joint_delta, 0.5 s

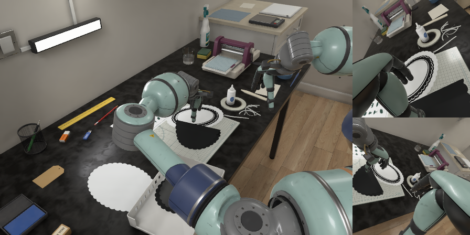R joints 112 21 -81 108 -103 97 -95, 493 1 301, 0 0 -100, 100 0 0, 96, tips 15 -12 123, 21 106 124, 4 106 125, -13 107 122. L joints 100 35 -105 78 86 -47 22, 696 159 118, 1 0 -100, -90 44 -1, 63, tips 15 -8 124, 21 -85 125, 4 -86 126, -12 -86 122. Torso joints 278. Camera -210 395 773, 80 -14 -59, -18 -98 -1

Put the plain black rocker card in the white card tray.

R500500500501500501501500 L417472512438494555434498t500499500i500500501m500501500r500501500
